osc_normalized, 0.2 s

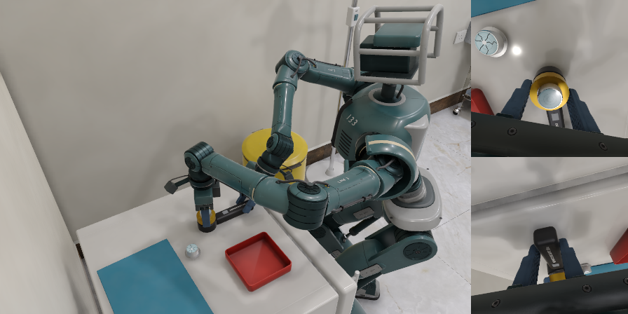R 410 249 24, 45 37 -81, -64 77 0, 30. L 503 326 48, 0 0 -100, 29 -96 0, 53. Base. Camera 242 1095 892, 17 -76 -62, -98 -19 -3

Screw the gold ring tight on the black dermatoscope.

[0.000, 0.000, 0.000, 0.000, 0.000, 0.000, 0.71, -0.002, -0.003, 0.000, 0.009, -0.005, -0.552, 0.24, 0.000, 0.000, 0.000]
